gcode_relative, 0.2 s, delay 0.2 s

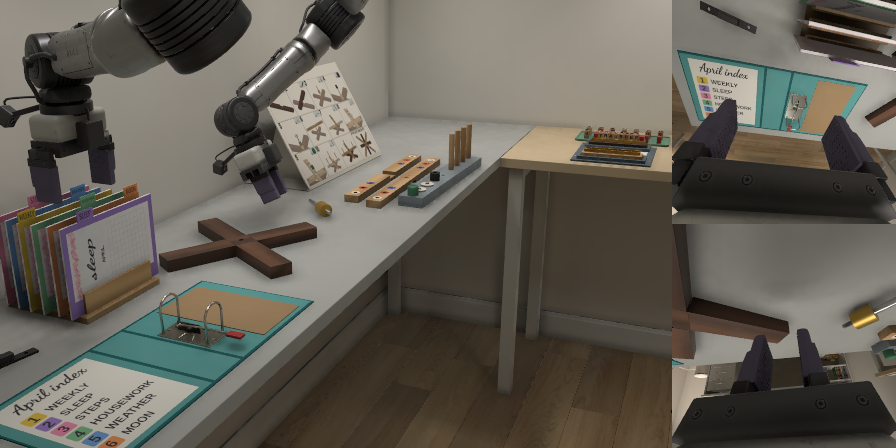R 331 -88 82, -42 -7 -90, 15 -99 0, 30. L 330 448 239, 0 0 -100, 0 -100 0, 94. Base. Camera -456 1215 518, 42 -85 -32, -90 -44 -2

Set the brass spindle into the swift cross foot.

T1 G91 G1 X-2.4 Y-24.8 Z3.1 A0.4 B4.1 C-7.6 S29.9
